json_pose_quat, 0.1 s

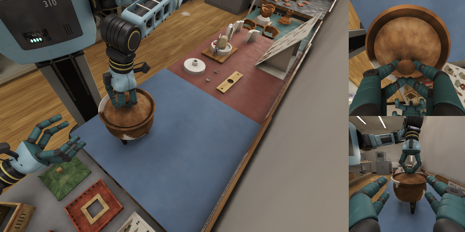R 444 -99 1007, -14 99 9, 99 14 2, 78, tips 18 -47 131, 19 47 132, -19 47 131, -19 -46 131. L 435 69 1012, -3 -18 -98, 100 0 -3, 20, tips 18 17 130, 19 -19 131, -19 -7 126, -19 6 126. Camera 795 -44 1436, -42 42 -81, 62 78 8
{"right": {"position": [0.444, -0.099, 1.007], "rotation": [0.551, -0.437, -0.515, -0.490], "gripper": 0.078, "thumb": [0.018, -0.047, 0.131], "index": [0.019, 0.047, 0.132], "middle": [-0.019, 0.047, 0.131], "ring": [-0.019, -0.046, 0.131]}, "left": {"position": [0.435, 0.069, 1.012], "rotation": [0.052, 0.702, 0.706, -0.075], "gripper": 0.020, "thumb": [0.018, 0.017, 0.130], "index": [0.019, -0.019, 0.131], "middle": [-0.019, -0.007, 0.126], "ring": [-0.019, 0.006, 0.126]}}

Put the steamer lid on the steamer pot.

{"right": {"index": [0.019, 0.047, 0.131], "ring": [-0.019, -0.046, 0.132]}, "left": {"position": [0.434, 0.070, 1.024], "gripper": 0.042, "thumb": [0.018, 0.035, 0.130], "index": [0.019, -0.037, 0.130], "middle": [-0.019, -0.028, 0.129], "ring": [-0.019, 0.028, 0.129]}}
